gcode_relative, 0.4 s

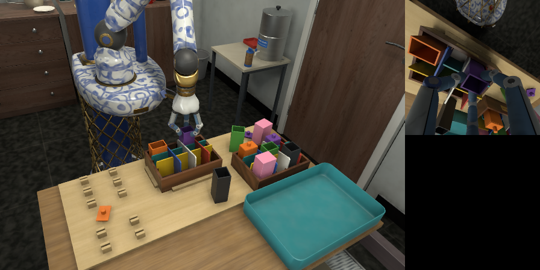R 417 129 136, 1 1 -100, 0 100 1, 34, tips 0 -22 145, 22 13 146, -23 13 146. Base. Camera 1154 -259 758, -67 42 -61, 49 87 6

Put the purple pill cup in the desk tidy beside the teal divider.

G91 G1 X-0.1 Y-0.6 Z-10.1 A0.1 B0.3 C0.0 S18.3
